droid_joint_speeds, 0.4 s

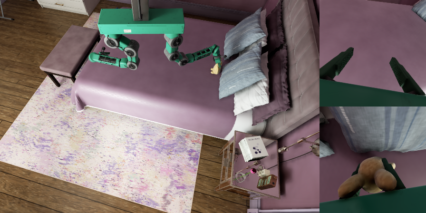R joints 66 -2 32 62 8 -81 -123, 186 -787 121, -6 -45 -89, -99 12 0, 48. L joints 78 -60 49 105 117 -152 138, 205 352 249, 64 -52 -57, -65 -76 -3, 104. Torso joints 229. Base. Camera -1194 -104 1648, 50 -1 -87, -2 -100 0

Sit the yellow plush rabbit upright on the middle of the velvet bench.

[-0.01, -0.07, 0.09, 0.09, 0.06, -0.14, 0.03, 0.55, 0.00, 0.00, 0.00, 0.00, 0.00, 0.00, 0.00, 0.00, 0.000, 0.000, 0.000, 0.000]
